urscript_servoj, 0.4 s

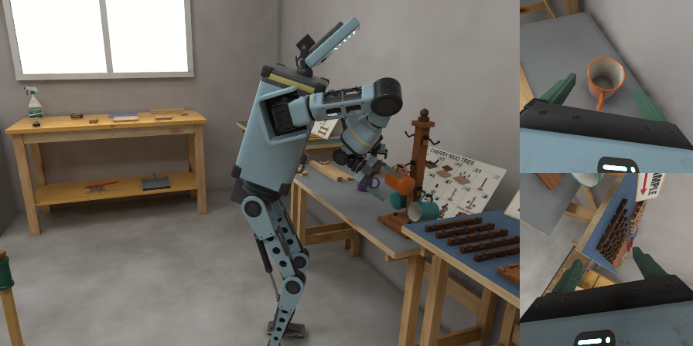R joints 124 10 -147 137 35 -102 47, 412 -203 232, 81 -34 -47, 56 25 79, 90. L joints 96 69 -121 78 37 -63 122, 435 710 117, 13 75 -65, 98 -18 0, 104. Torso joints 474. Base. Camera 221 -1629 706, -19 94 -29, 98 20 0
servoj([2.1664, 0.1716, -2.5571, 2.3961, 0.6195, -1.7722, 0.8254]) # right
rq_move(47) # right
servoj([1.6726, 1.2119, -2.1047, 1.3569, 0.6420, -1.1004, 2.1317]) # left
rq_move(14) # left
set_torso([0.474])
set_base([0.000, 0.000, 0.0000])

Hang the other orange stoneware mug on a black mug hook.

servoj([1.5761, 1.1365, -2.0928, 1.1390, 0.6918, -0.9566, 2.1045]) # left
set_base([0.000, 0.000, -0.0001])
